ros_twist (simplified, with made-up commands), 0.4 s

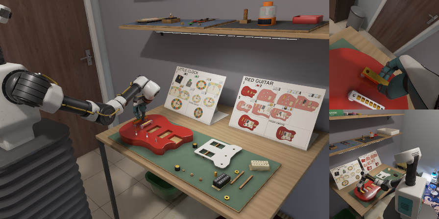R 612 -102 865, 2 2 -100, 15 99 2, 13, tips 15 33 124, 24 61 125, 6 60 125, -10 43 56, -22 42 51. Base. Camera -356 -1018 1504, 72 55 -41, 58 -81 -8

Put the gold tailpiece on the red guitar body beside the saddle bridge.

twist: {linear: {x: -0.001, y: -0.002, z: -0.026}, angular: {x: 0.00, y: 0.00, z: 0.00}}
gripper: {position: 0.000}
thumb: {thumb_x: 0.000, thumb_y: 0.000, thumb_z: 0.000}
index: {index_x: 0.000, index_y: 0.000, index_z: 0.000}
middle: {middle_x: 0.000, middle_y: 0.000, middle_z: 0.000}
ring: {ring_x: 0.000, ring_y: 0.000, ring_z: 0.000}
little: {little_x: 0.000, little_y: 0.000, little_z: 0.000}
cmd_vel: {linear: {x: 0.000, y: 0.000}, angular: {z: 0.000}}
